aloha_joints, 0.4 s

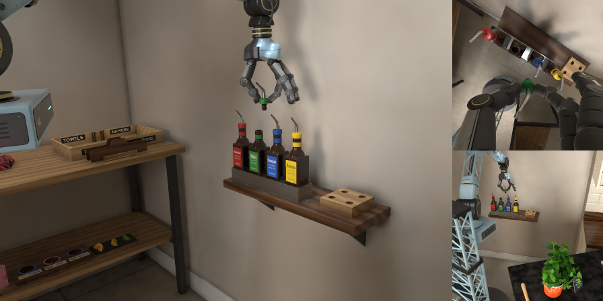R joints -31 44 -17 84 14 54 52, 779 262 1144, 1 0 -100, 74 -67 1, 21, tips 0 -23 174, 30 94 176, 0 22 177, -30 95 176. Torso joints 684. Base. Camera 282 -868 1301, 30 92 -26, 95 -32 -5
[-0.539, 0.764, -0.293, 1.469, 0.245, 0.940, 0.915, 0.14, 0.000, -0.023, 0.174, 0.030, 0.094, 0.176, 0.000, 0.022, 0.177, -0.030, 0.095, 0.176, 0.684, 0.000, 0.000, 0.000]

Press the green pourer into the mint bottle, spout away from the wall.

[-0.552, 0.870, -0.198, 1.335, 0.185, 0.946, 0.721, 0.04, 0.000, 0.016, 0.152, 0.030, 0.094, 0.176, 0.000, -0.034, 0.138, -0.030, 0.094, 0.176, 0.685, 0.000, 0.000, 0.000]
